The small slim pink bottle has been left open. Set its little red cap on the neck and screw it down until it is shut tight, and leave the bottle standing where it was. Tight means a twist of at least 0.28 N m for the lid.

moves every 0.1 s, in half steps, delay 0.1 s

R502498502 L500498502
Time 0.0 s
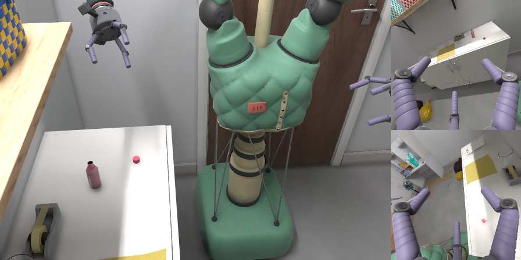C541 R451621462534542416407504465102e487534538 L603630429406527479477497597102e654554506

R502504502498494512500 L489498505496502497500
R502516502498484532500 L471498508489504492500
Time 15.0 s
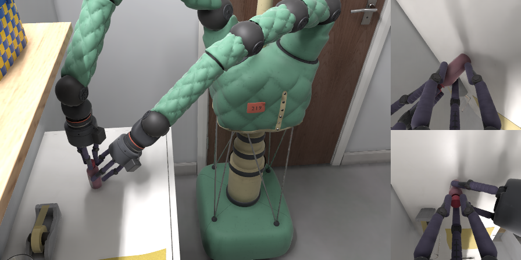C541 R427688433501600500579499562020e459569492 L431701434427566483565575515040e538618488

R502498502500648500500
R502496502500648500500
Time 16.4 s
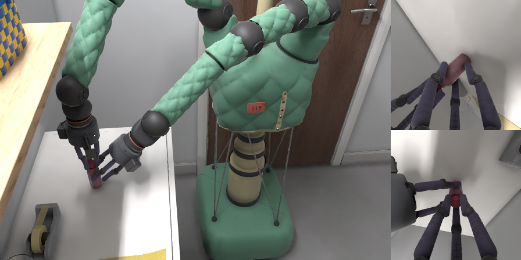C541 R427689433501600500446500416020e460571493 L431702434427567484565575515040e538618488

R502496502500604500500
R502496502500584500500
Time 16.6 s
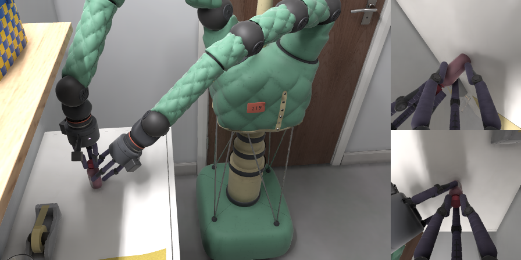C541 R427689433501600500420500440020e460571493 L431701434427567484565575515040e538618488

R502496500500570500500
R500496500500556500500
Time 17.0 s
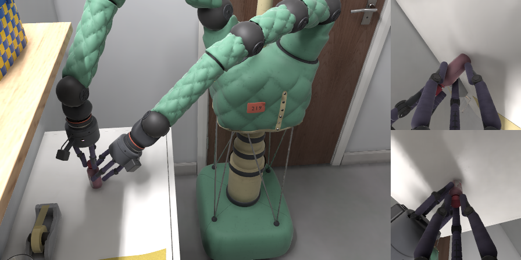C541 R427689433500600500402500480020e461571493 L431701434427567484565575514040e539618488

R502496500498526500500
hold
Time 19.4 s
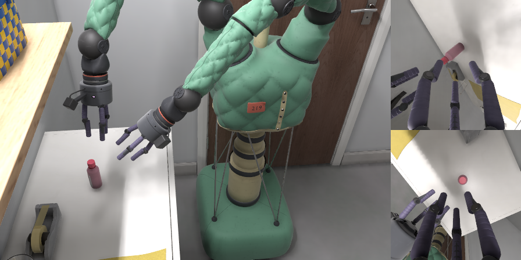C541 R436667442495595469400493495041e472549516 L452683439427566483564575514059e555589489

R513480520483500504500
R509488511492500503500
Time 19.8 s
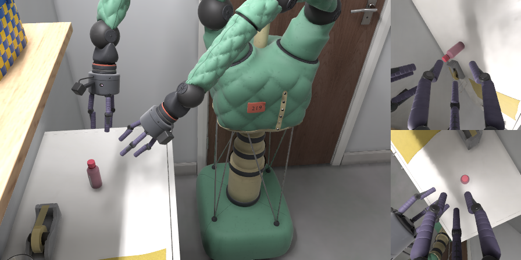C541 R438664445492590458401490496041e476546523 L454680440427566483564575514059e557587489

hold
hold
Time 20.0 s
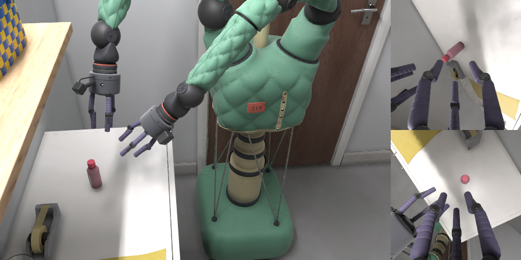C541 R438664445492590458401490496041e476546523 L454680440427566483565575514059e557587489

hold
L502496502
L500498502
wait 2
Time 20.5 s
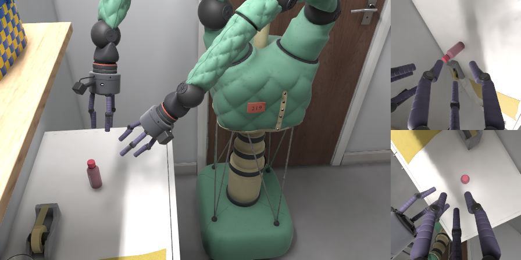C541 R438664445492590458401490496041e476546523 L454680440427566483565575514059e556587489

hold
hold
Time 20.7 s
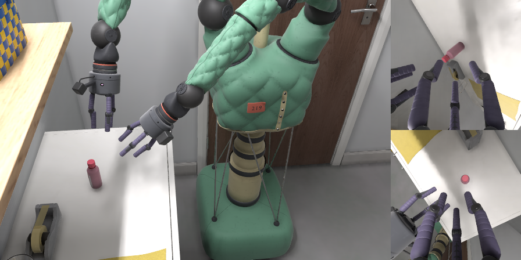C541 R438664445492590458401490496041e476546523 L454681440427566484565575514059e556587489

hold
hold
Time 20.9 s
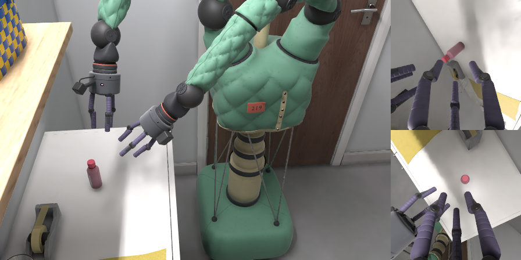C541 R438664445492590458401490496041e476546523 L454680440427566484565575514059e556587489

hold
hold
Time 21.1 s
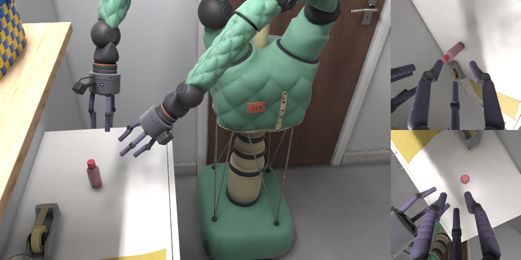C541 R438664445492590458401490496041e476546523 L454680440427566483565575514059e556587489

hold
hold
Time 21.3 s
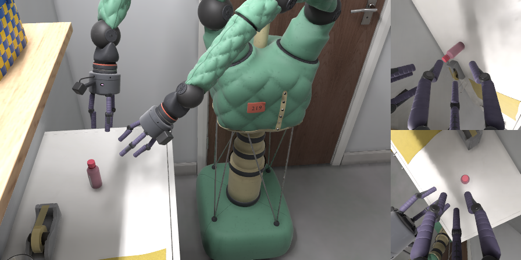C541 R438664445492590458401490496041e476546523 L454680440427566483565575514059e556587489

done
